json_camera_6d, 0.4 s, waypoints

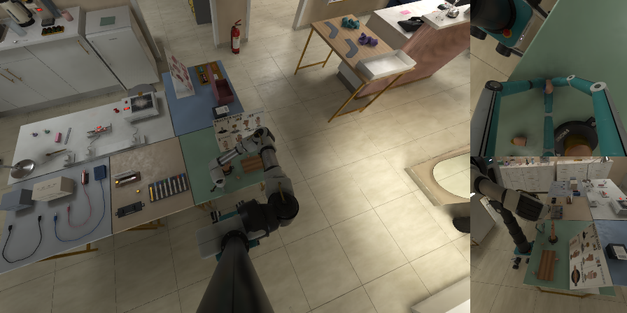R -104 235 1226, 1 40 92, -43 -83 37, 11, tips 0 -12 199, 10 6 199, -12 7 199. Base. Camera 1234, 0 -40 -92
{"arm": {"position": [-0.104, 0.235, 1.226], "rotation": [-0.904, 0.395, -0.163, -0.427, -0.827, 0.367], "gripper": 0.011, "thumb": [0.000, -0.012, 0.199], "index": [0.010, 0.006, 0.199], "middle": [-0.012, 0.007, 0.199]}, "base": [0.000, 0.000, 0.000]}

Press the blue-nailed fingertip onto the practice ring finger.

{"arm": {"position": [-0.102, 0.200, 1.166], "rotation": [-0.926, 0.349, -0.146, -0.378, -0.846, 0.376], "gripper": 0.000, "thumb": [0.000, 0.003, 0.193], "index": [-0.010, -0.006, 0.191], "middle": [0.009, -0.005, 0.191]}, "base": [0.000, 0.000, 0.000]}
